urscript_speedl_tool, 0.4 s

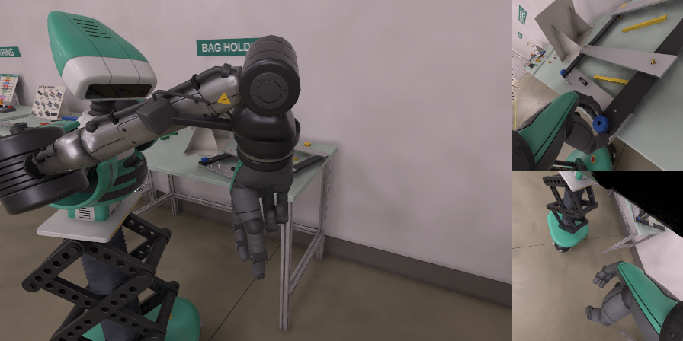R -7 241 297, 7 94 -34, -18 35 92, 44, tips 15 17 124, 24 76 125, 6 77 126, -10 40 66, -22 39 60. L 8 501 1105, 0 100 0, 47 0 -88, 37, tips 15 -21 124, 24 -73 126, 6 -72 126, -10 -40 66, -22 -39 60. Base. Camera 545, -1 38 92, 100 2 0

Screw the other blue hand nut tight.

speedl(in_tool([0.000, 0.000, 0.000, 0.00, 0.00, 0.00]), a=5) # right
rq_move(137) # right
set_thumb([0.000, 0.000, 0.000]) # right
set_index([0.000, 0.000, 0.000]) # right
set_middle([0.000, 0.000, 0.000]) # right
set_ring([0.000, 0.000, 0.000]) # right
set_little([0.000, 0.000, 0.000]) # right
speedl(in_tool([0.000, 0.000, 0.000, 0.00, 0.00, 0.00]), a=5) # left
rq_move(228) # left
set_thumb([0.003, -0.023, -0.006]) # left
set_index([-0.002, 0.015, -0.003]) # left
set_middle([0.000, 0.016, -0.004]) # left
set_ring([0.000, 0.000, 0.000]) # left
set_little([0.000, 0.000, 0.000]) # left
set_base([0.000, 0.000, 0.000])
